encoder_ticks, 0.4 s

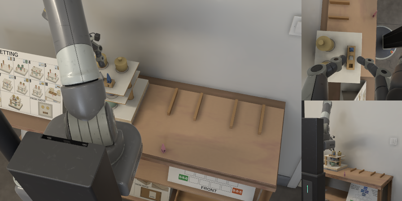R joints -26 40 11 104 -49 67 -138, 505 196 290, -2 -40 -92, -100 5 -1, 26, tips 0 -25 175, 30 124 157, 0 24 178, -30 124 157. Torso joints 932. Camera -404 -336 1302, 60 21 -77, 25 -97 -7
1754,2499,2170,3227,1489,2805,472,26,0,-25,175,30,124,157,0,24,178,-30,124,157,932

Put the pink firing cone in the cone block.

1805,2470,2142,3295,1504,2786,505,26,0,-26,175,30,124,158,0,24,178,-30,124,157,931
